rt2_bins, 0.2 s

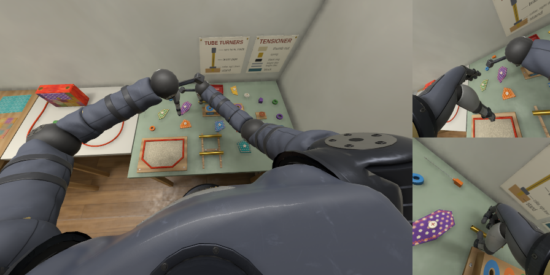R 670 -185 828, 0 0 -100, 95 -31 0, 11, tips 17 29 106, 18 65 108, 6 44 74, -10 40 67, -22 39 59. L 518 -28 1036, 0 0 -100, -100 0 0, 96, tips 15 12 123, 21 -106 124, 4 -106 125, -13 -107 122, -28 -104 102. Base. Camera 108 -21 1500, 41 -14 -90, -33 -94 0

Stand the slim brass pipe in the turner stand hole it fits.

0 128 128 122 128 128 128 227 128 128 128 128 128 128 128 128 128 128 128 127 128 128 128 128 128 128 128 128 128 0 128 128 128 128 128 128 128 128 128 128 128 128 128 128 128 128 128 128
